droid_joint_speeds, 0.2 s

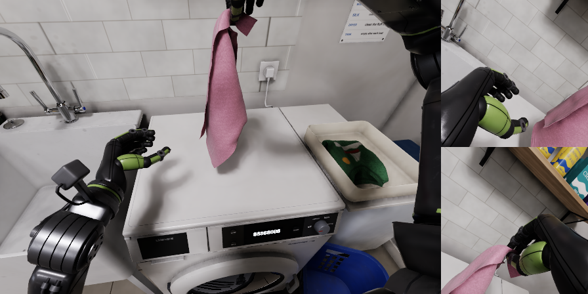R joints 124 39 -73 112 55 -107 71, 480 -176 1269, 55 -15 -82, 80 -20 57, 0, tips 15 41 123, 21 56 125, 4 57 125, -12 53 121, -28 55 110. L joints 21 13 -30 141 1 -68 96, 448 9 1041, 47 -86 -21, -88 -45 -15, 44, tips 15 -18 124, 21 -77 125, 4 -77 125, -13 -78 122, -27 -80 109. Torso joints 342. Base. Head -18 42. Camera 101 -27 1317, 71 -23 -67, -31 -95 0

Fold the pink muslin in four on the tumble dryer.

[0.21, -0.29, -0.40, -0.26, -0.04, -0.14, 0.32, 1.00, 0.000, 0.000, 0.000, 0.000, 0.000, 0.000, 0.000, 0.000, 0.000, 0.000, 0.000, 0.000, 0.000, 0.000, 0.000, 0.15, -0.02, -0.25, 0.07, -0.46, -0.46, 0.51, 0.55, 0.000, 0.019, 0.001, 0.001, -0.006, 0.000, 0.000, 0.000, 0.000, 0.000, 0.000, 0.000, 0.000, 0.000, 0.000, 0.005, 0.000, 0.000, 0.00, 0.00, 0.00]
